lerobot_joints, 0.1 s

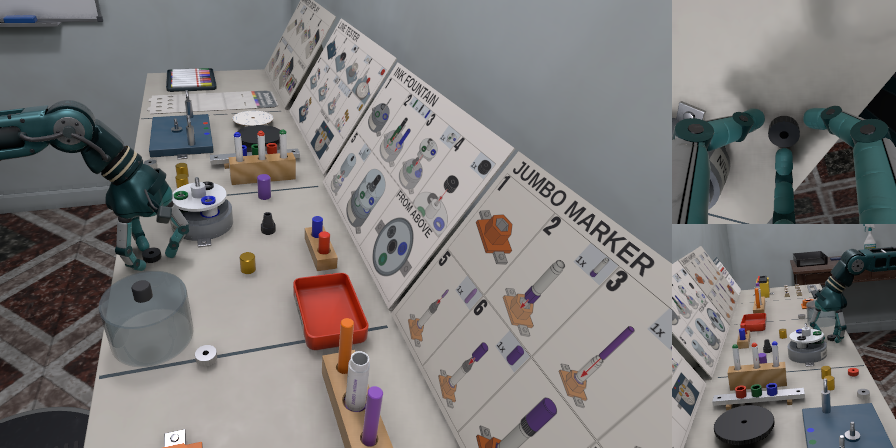R joints -5 -9 100 -10 -52 -164, 392 11 857, 0 0 -100, -99 13 0, 44, tips 0 -30 152, 26 15 152, -26 15 152. Torso joints 825. Camera 447 -706 1361, 31 78 -55, 94 -34 4
{"j1.pos": -4.9, "j2.pos": -9.2, "j3.pos": 100.4, "j4.pos": -10.1, "j5.pos": -52.2, "j6.pos": -164.2, "grip.pos": 30, "thumb_x.pos": 0.0, "thumb_y.pos": -29.9, "thumb_z.pos": 152.1, "index_x.pos": 26.2, "index_y.pos": 15.1, "index_z.pos": 152.4, "middle_x.pos": -26.1, "middle_y.pos": 15.1, "middle_z.pos": 152.3, "t1.pos": 825.0}

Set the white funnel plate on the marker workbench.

{"j1.pos": -4.9, "j2.pos": -9.4, "j3.pos": 104.5, "j4.pos": -9.6, "j5.pos": -56.0, "j6.pos": -165.1, "grip.pos": 15, "thumb_x.pos": 0.0, "thumb_y.pos": -18.9, "thumb_z.pos": 149.1, "index_x.pos": 12.2, "index_y.pos": 7.1, "index_z.pos": 147.4, "middle_x.pos": -12.1, "middle_y.pos": 7.1, "middle_z.pos": 147.3, "t1.pos": 825.0}
